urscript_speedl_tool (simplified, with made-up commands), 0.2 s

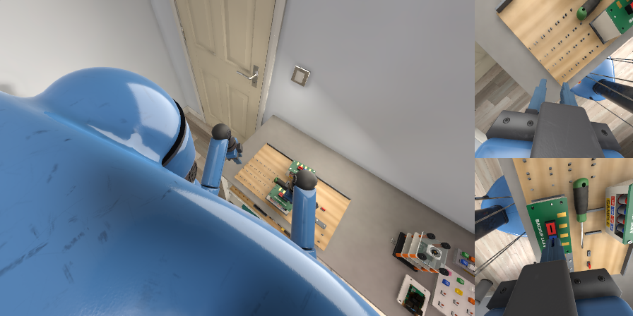R 241 753 200, 1 100 0, 65 0 76, 4. L 8 719 389, 32 95 -2, -5 0 -100, 30. Base. Camera 874, 0 88 48, 100 0 0

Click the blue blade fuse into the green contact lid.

right: speedl(in_tool([0.003, -0.004, -0.002, 0.00, 0.00, 0.00]), a=5)
right: rq_move(255)
left: speedl(in_tool([0.000, 0.000, 0.000, 0.00, 0.00, 0.00]), a=5)
left: rq_move(173)
set_base([0.000, 0.000, 0.00])
